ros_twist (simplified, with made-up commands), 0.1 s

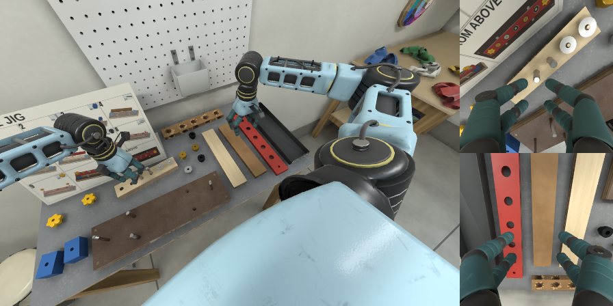R 412 -373 121, 0 0 -100, 16 99 0, 63, tips 19 -40 131, 19 40 131, -19 40 131, -19 -39 131. L 510 44 85, 0 0 -100, -77 -64 0, 24, tips 19 20 131, 19 -20 131, -19 -20 131, -19 20 131. Base. Camera 109 -48 577, 43 -37 -82, -64 -76 0

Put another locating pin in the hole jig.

right_twist: {linear: {x: 0.000, y: 0.000, z: 0.000}, angular: {x: 0.00, y: 0.00, z: 0.00}}
right_gripper: {position: 0.063}
right_thumb: {thumb_x: 0.000, thumb_y: 0.000, thumb_z: 0.000}
right_index: {index_x: 0.000, index_y: 0.000, index_z: 0.000}
right_middle: {middle_x: 0.000, middle_y: 0.000, middle_z: 0.000}
right_ring: {ring_x: 0.000, ring_y: 0.000, ring_z: 0.000}
left_twist: {linear: {x: 0.002, y: -0.002, z: -0.034}, angular: {x: 0.00, y: 0.00, z: 0.00}}
left_gripper: {position: 0.024}
left_thumb: {thumb_x: 0.000, thumb_y: 0.000, thumb_z: 0.000}
left_index: {index_x: 0.000, index_y: 0.000, index_z: 0.000}
left_middle: {middle_x: 0.000, middle_y: 0.000, middle_z: 0.000}
left_ring: {ring_x: 0.000, ring_y: 0.000, ring_z: 0.000}
cmd_vel: {linear: {x: 0.000, y: 0.000}, angular: {z: 0.00}}
